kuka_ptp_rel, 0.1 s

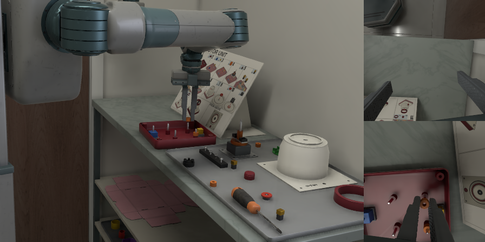R joints 90 3 -105 78 -87 75 13, 619 77 64, 0 0 -100, 88 -47 0, 17. L joints 106 62 -96 95 98 -97 34, 595 446 267, 0 0 -100, 0 100 0, 128. Torso joints 767. Base. Camera -430 -1273 554, 58 76 -28, 81 -59 5

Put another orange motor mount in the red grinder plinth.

R: PTP_REL {A1 -0.18, A2 -0.03, A3 -0.08, A4 -0.16, A5 -0.12, A6 -0.12, A7 -0.08}
R: GRIP(12.1)
